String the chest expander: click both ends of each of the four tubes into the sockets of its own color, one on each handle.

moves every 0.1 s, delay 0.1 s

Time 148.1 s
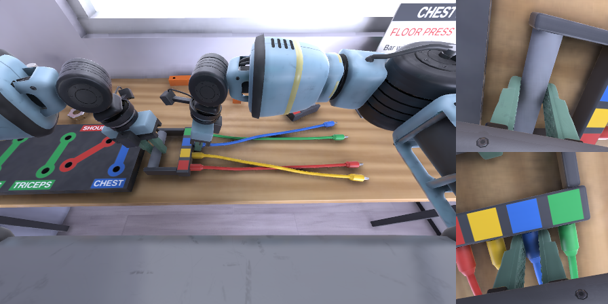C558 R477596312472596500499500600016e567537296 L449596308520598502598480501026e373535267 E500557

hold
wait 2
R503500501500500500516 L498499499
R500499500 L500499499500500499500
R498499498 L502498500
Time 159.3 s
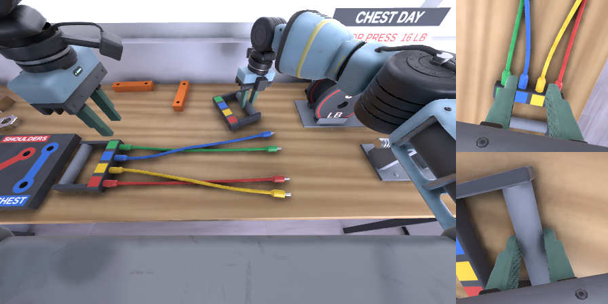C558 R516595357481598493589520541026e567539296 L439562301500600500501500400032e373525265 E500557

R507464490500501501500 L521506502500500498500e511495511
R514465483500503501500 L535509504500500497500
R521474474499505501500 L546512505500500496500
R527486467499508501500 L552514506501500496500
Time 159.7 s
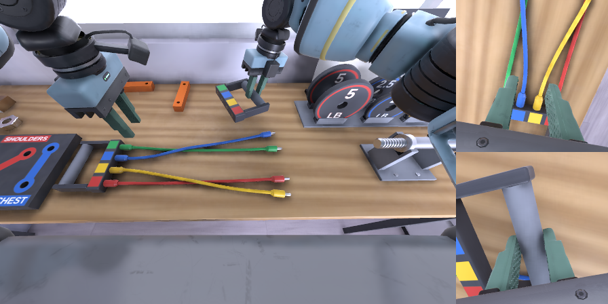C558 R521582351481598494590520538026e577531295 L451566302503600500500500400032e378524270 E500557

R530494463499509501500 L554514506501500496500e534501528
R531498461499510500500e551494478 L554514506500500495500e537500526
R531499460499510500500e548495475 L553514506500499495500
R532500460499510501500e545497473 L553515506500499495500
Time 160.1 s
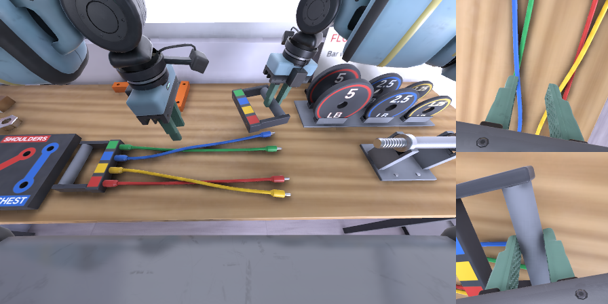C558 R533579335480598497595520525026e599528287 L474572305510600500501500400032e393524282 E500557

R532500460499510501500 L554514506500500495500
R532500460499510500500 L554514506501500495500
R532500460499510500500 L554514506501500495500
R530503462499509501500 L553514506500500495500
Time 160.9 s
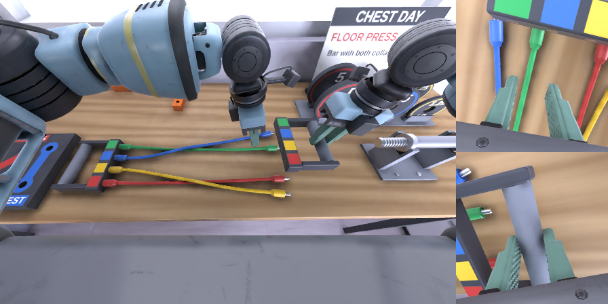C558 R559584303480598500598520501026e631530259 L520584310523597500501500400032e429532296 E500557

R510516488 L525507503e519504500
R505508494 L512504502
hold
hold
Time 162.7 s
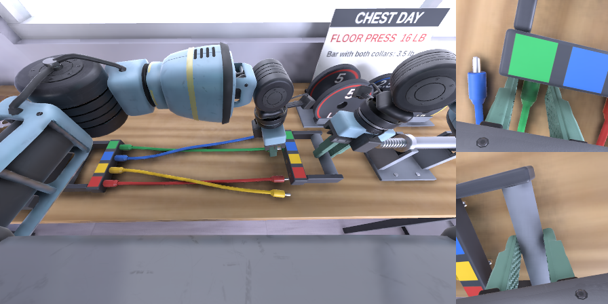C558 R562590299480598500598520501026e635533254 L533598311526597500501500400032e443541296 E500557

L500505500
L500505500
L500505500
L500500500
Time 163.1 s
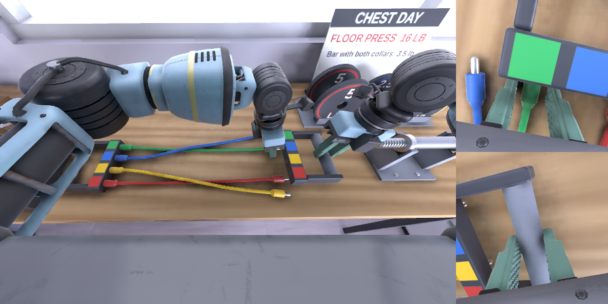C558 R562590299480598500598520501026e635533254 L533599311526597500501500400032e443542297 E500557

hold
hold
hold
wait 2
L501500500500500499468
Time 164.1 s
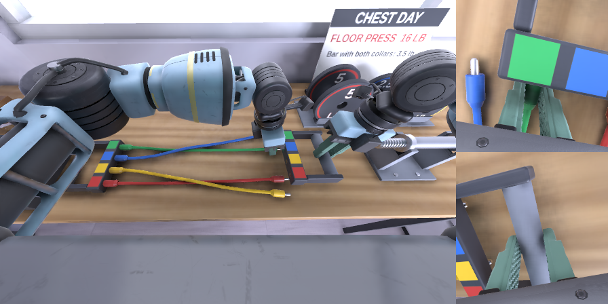C558 R562590299480598500598520501026e635533254 L533599311526596500501500400016e443542296 E500557

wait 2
L492499500
L485498500
L482494501
L483489501
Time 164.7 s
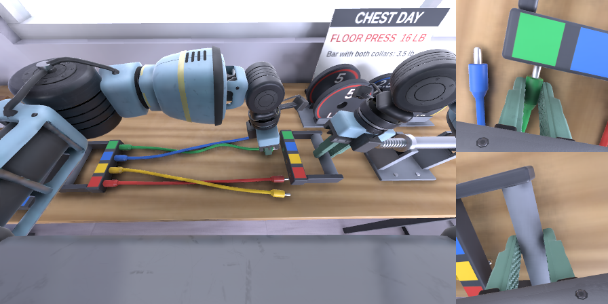C558 R562590299479598500598521501026e635533254 L529598311527596501501500400016e440542297 E500557

L490482502499500501500
L498479504
L501480504
L501484503500500501500
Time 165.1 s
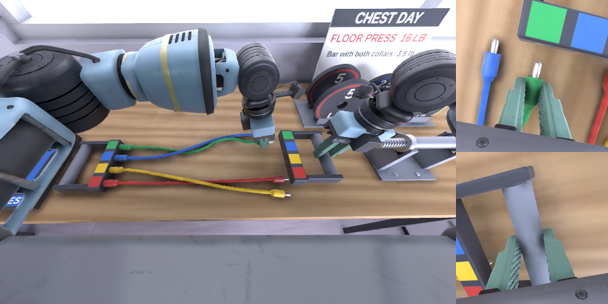C558 R562590299480598500598520501026e635533254 L526591312526597500501499400016e436539297 E500557

L500491502
hold
L500500500
hold
L501500500
L504502500500500501500
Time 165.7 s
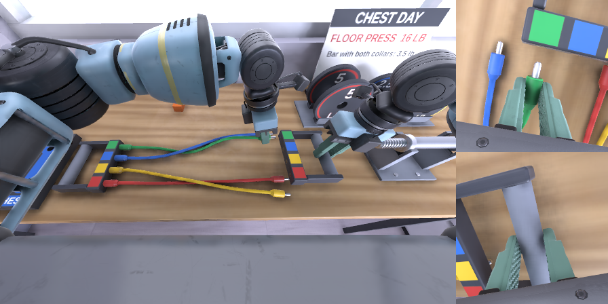C558 R562590299480598500598520501026e635533254 L526587313525597500501499400016e437537297 E500557

L507503500e511496500
L507502500500499501500e510497500
L505501500e507500500
L505500500501500500500e506500500
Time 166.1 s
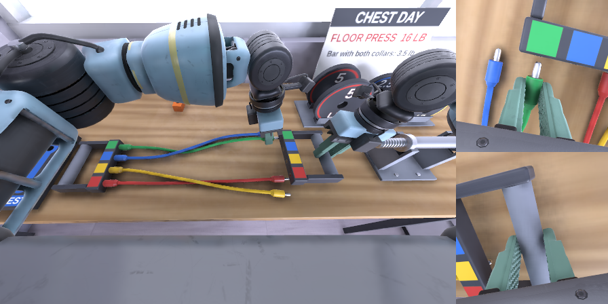C558 R562589299480598500598520501026e635533254 L529588312523597500502499400016e440535296 E500557

L506500500e508499500
L507500500e506499499
L507499500
R499500500
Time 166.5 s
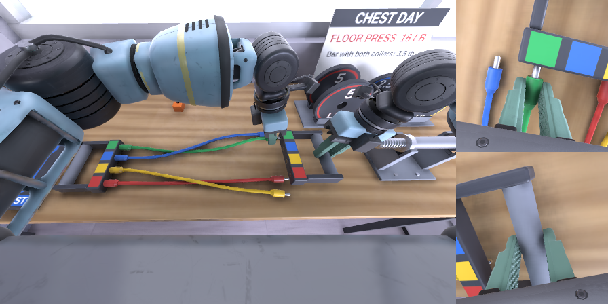C558 R562590299479598500598521501026e635534254 L531589313523597501502500400016e442536296 E500557

hold
hold
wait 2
R496499501501498502500e499504501 L507500496499501498500
R494498501501497502500e499503502 L512500494499502497500
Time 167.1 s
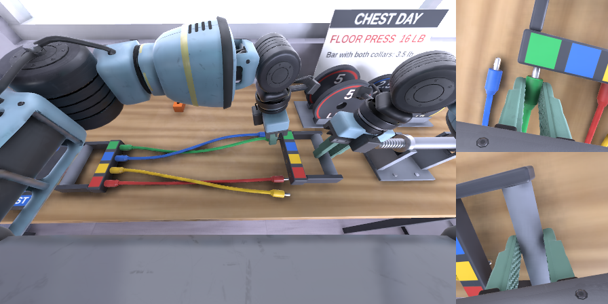C558 R562590299480598500598520500026e635533254 L531589313523597501502500400016e443536296 E500557

R492497502501496503500e499503503 L515499492498503497500
R490495503502496504500e498501503 L516497492498503496500
R488497502502496505500e498501503 L517499490
R486497503503496505500e498499503 L518499489499504495500
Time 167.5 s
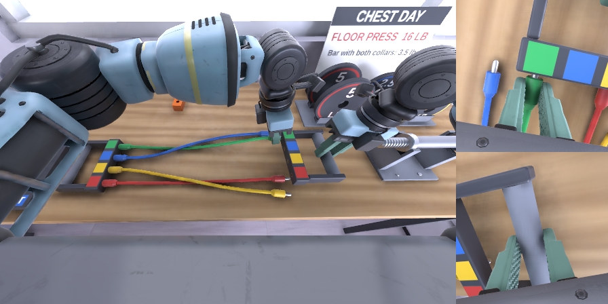C558 R562588298480598499598520502026e635533253 L533588312523597500502499400016e445536296 E500557

R487497503503496505500
R488497503 L515499490498503495500
R491498502501498503500 L511500493498502497500
R495500502501500502500 L505501497499501498500
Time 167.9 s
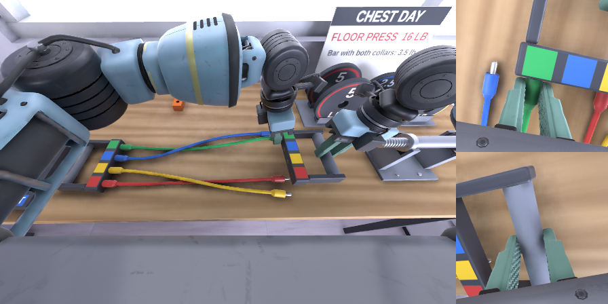C558 R562588298480598500598520503026e635533253 L534588312524597500502500400016e446536296 E500557

R498501501500501501500 L501501499500501499500
R501501500500502500500 L498501501500500500500
R502501500499502500500 L497501502500499501500
R503501500499502499500 L495501503
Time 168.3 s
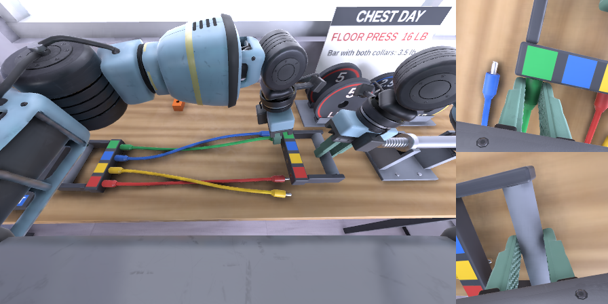C558 R562588298479598500598521502026e635533253 L534588312524597500501500400016e445536296 E500557

hold
hold
R504500499
hold
L496500502501499502516
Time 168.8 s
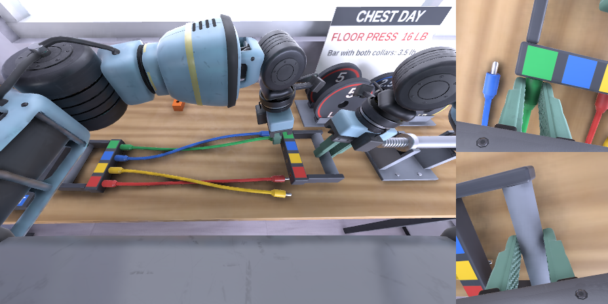C558 R562589298479598500598521501026e635533253 L534588313524597500502500400016e445536296 E500557

R502500499 L499500501500500501500
R499499500500500500500 L503499499
L504500498
L502499499
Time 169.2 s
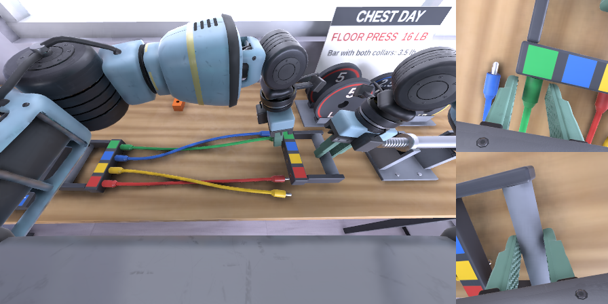C558 R562589298480598500598520501026e635533254 L534588313523597500502499400032e446536296 E500557

R500499500500500501500 L498492500
L496485501
L492482506500500499500
L488483512
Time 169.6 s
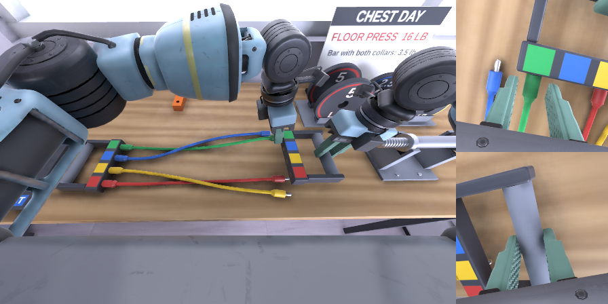C558 R562589298480598500598520501026e635533254 L533584313523597500502500400032e446535296 E500557

L486496520500501499500
L487510525500501498500e490507501
L489515522e493508501
L493510516500501499500e498507501
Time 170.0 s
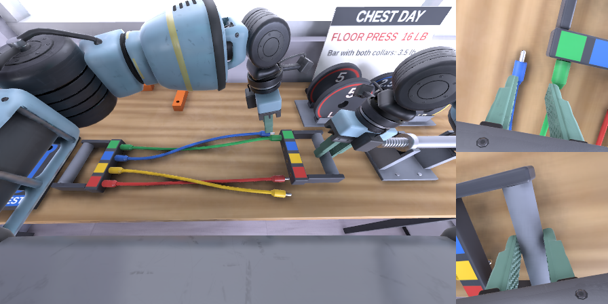C558 R562589298480598500598520501026e635533253 L528584322526597500501499400032e441535296 E500557

L497505508e499503500
hold
hold
hold
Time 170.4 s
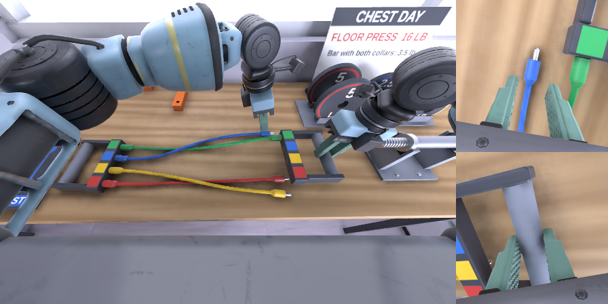C558 R562589298480598500598520501026e635533254 L526585325526596499500499400032e440536296 E500557

hold
hold
hold
R499499500
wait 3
L503507499
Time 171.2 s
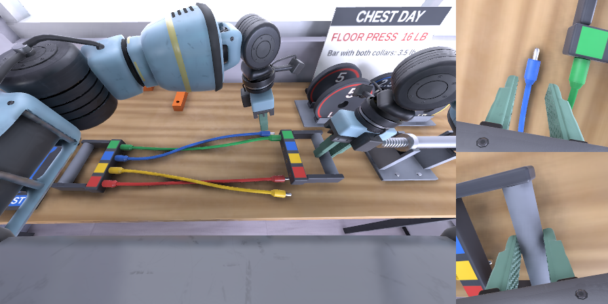C558 R562589298480598500598520501026e635533254 L526586325526597499500499400032e440536296 E500557

L507515499
L508522499
L508524500
L506522500
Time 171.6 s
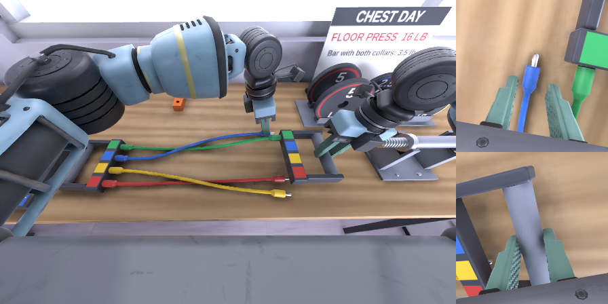C558 R562589298480598500598520501026e635533254 L529591325526597499500499400032e443540296 E500557

L504517500
L502509500
L501502500
hold
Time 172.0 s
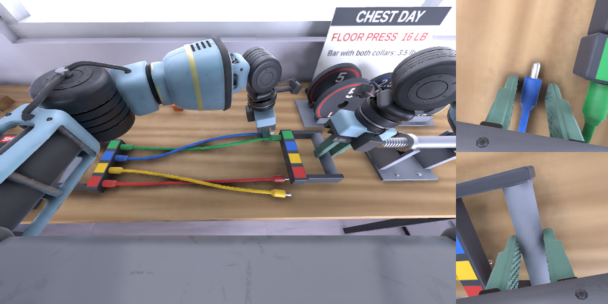C558 R562589299480598500598520501026e635533254 L531598325526597500500500400032e445544296 E500557

hold
L501501500500500500468
L501500500
hold
hold
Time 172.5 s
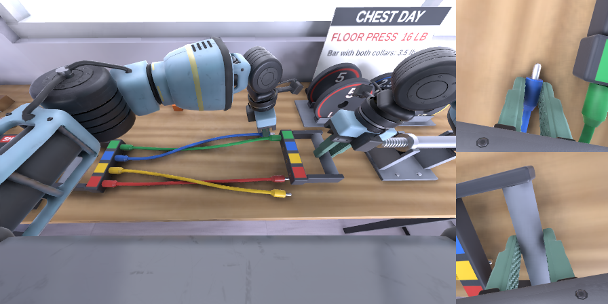C558 R562589298480598500598520501026e635533254 L531598325526597500500500400016e445544296 E500557

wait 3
L498490499
L496479499
L493466499e494479501
L492460494e490475500
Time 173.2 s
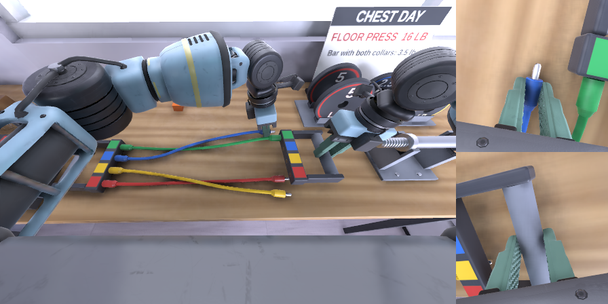C558 R562589298480598500598520501026e635533254 L530594324526597500500500400016e444542296 E500557

L494469476e487481500
L498487458e487490500
L500500453e489496500
L501508458e493500500
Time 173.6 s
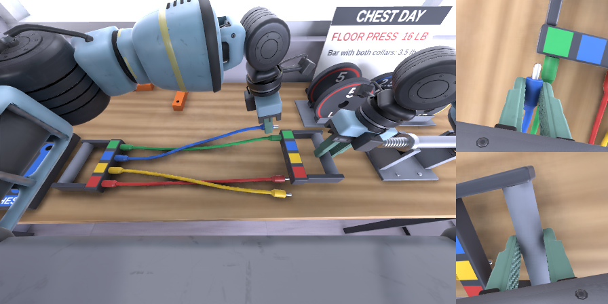C558 R562588298480598500598520501026e635533254 L528581314526597500500500400016e438533296 E500557

L502515475
L503518491
L502512499
L501504501
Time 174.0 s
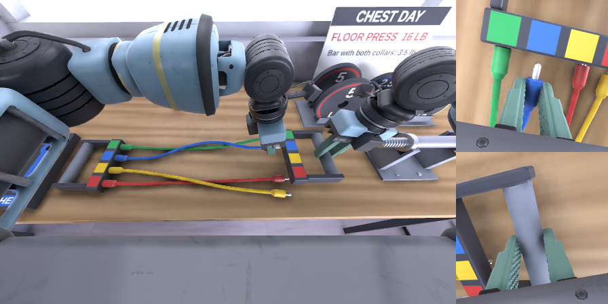C558 R562589298480598500598520501026e635533254 L528587303526597500500500400016e437535297 E500557

hold
hold
L502501500500499500500
L504502500
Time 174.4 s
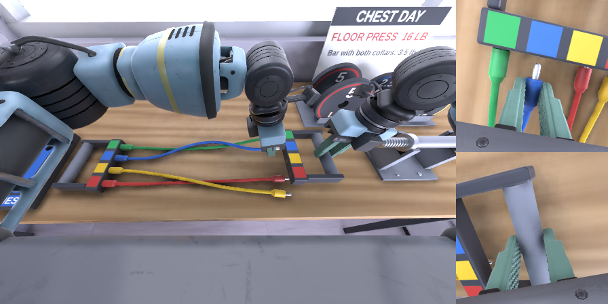C558 R562589298480598500598520501026e635533254 L529588303526597500500500400016e437536296 E500557

L506501500500499500500
L507500499
L507500499
R499499500 L507500500500500499500
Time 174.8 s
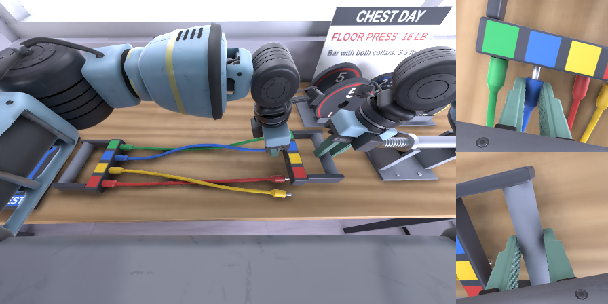C558 R562589298480598499598520501026e635533254 L531588303526597500502500400016e440536296 E500557

hold
R498498500501500502500
hold
hold
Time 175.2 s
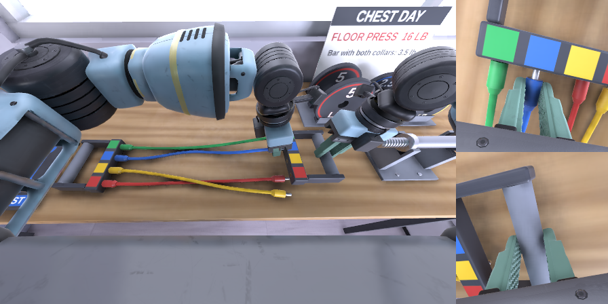C558 R562589298480598500598520500026e635533254 L532588303526597500502500400016e441536296 E500557

hold
R495498500500499503500 L506499498500501499500
R493498500 L511498496500501498500
R492498500501498504500 L513498496500501497500
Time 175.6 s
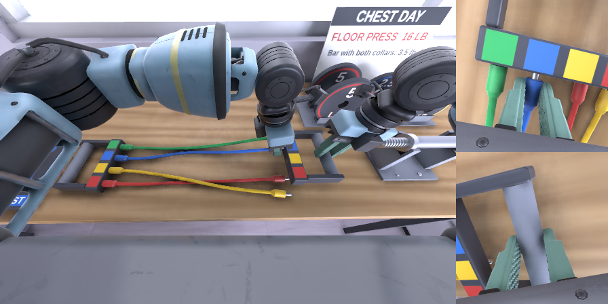C558 R562589298480598500598520501026e635533254 L533588303526597500501500400016e441536296 E500557

R490497500 L515498495
R489497500501499505500 L514498495499502495500
R488497501 L514498495
R488498501501498505500
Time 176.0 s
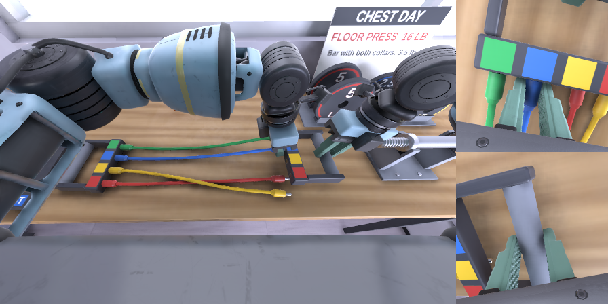C558 R562588298480598500598520501026e635533254 L534588303526597500501500400016e443537296 E500557

hold
R492499500501499504500 L510499496500501497500
R495500500501500503500 L506500498500501498500
R498501500500501501500 L502501500500500499500
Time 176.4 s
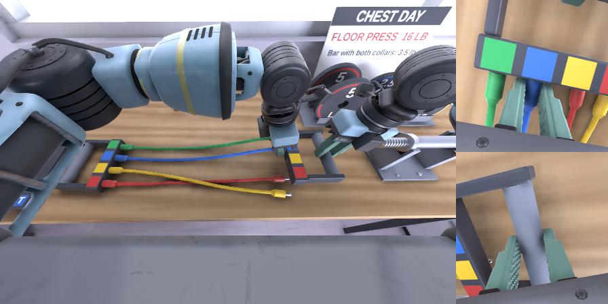C558 R562588298480598500598520501026e635533253 L534588303526597501502500400016e443536296 E500557

R501501500500501500500 L499502501500500500500
R503501500 L497502502500499501500
R504500500500501500500 L496501502
hold
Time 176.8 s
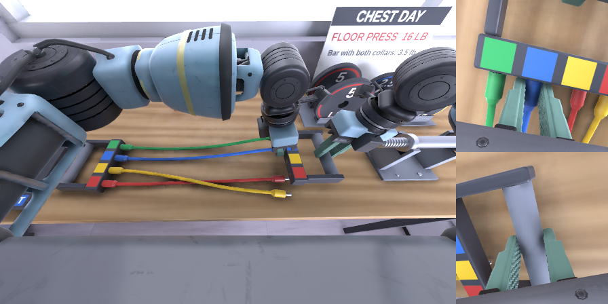C558 R562589298480598500598520501026e635533253 L534588303526597501501500400016e443537296 E500557

hold
hold
hold
hold
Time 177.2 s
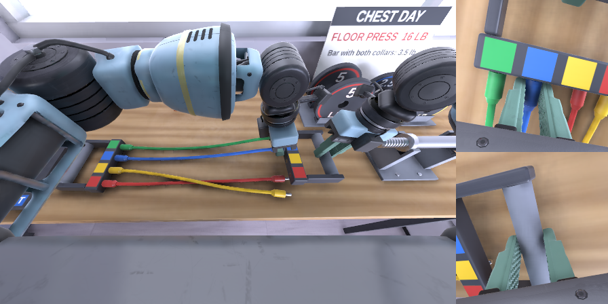C558 R562589298480598500598520501026e635533253 L534588303526596501501500400016e443537296 E500557

hold
R502499500 L498501501500499501516
R500499500500500500500 L500500500500500500500e502497500
R500499500500500501500 L501500499e502497500
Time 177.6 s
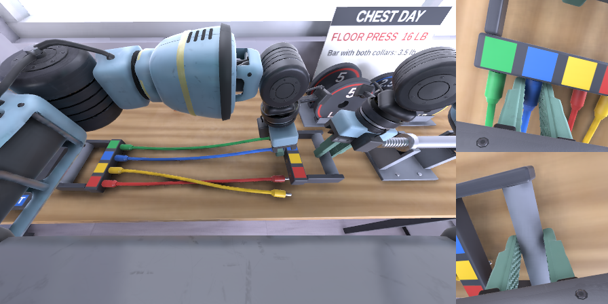C558 R562589298480598500598520500026e635533253 L534589303526597501502500400025e443537296 E500557

L501498499e502498500
L498492500e500496500
L495484499e497492500
Re498497499 L493480492500501500500e492487499
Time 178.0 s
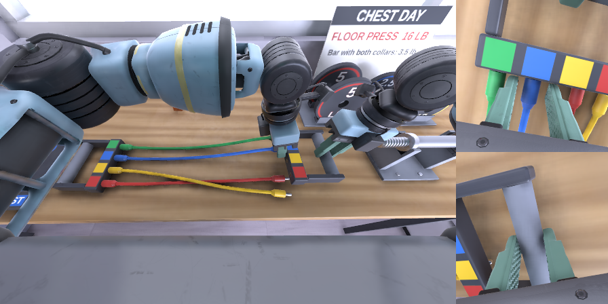C558 R562588298479598500598521501026e635533253 L534586303526597501501500400032e443535296 E500557

L492480482499502500500
L494492469500505500500
L496507459500506500500
L497511457500506500500
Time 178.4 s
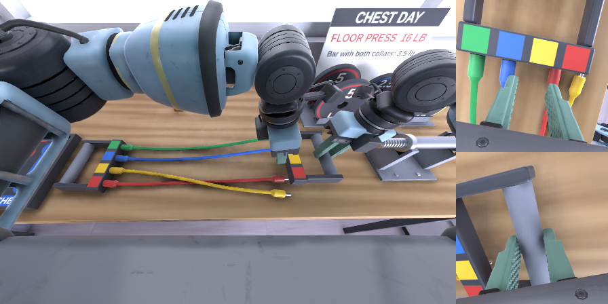C558 R562589299480598500598520500026e635533254 L531582293526596499496500400032e440532296 E500557

L497510461499506500500e502500500
L498507470499505500500e502499500
L498505480500503500500
L499502490
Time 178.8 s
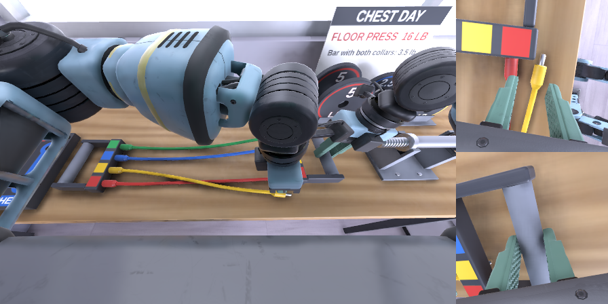C558 R562589298479598500598521500026e635533253 L530585278526596497489500401032e440532296 E500557

hold
L500500500
hold
L500502500
L502510498
L503518497
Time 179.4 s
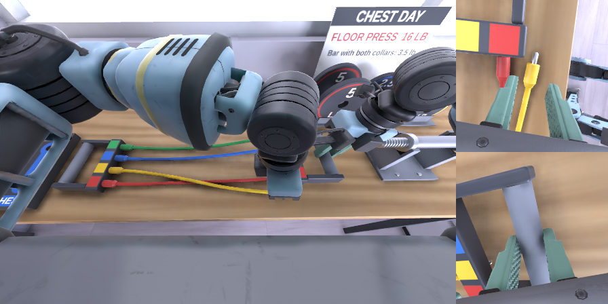C558 R562589298480598500598520500026e635533253 L530586276526596497488500401032e440533296 E500557

L505521498
L506519498
L505512499
hold
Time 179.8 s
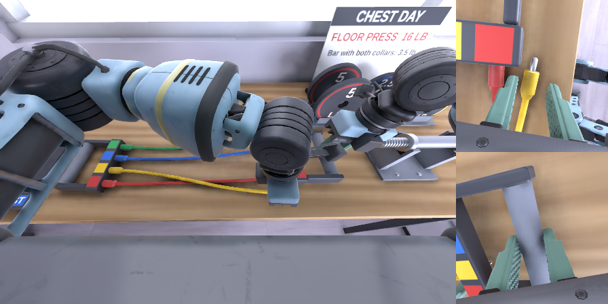C558 R562589298480598500598520500026e635533253 L532594275526596497488500401032e443537296 E500557

hold
hold
L500500500
L500502500
L500504500
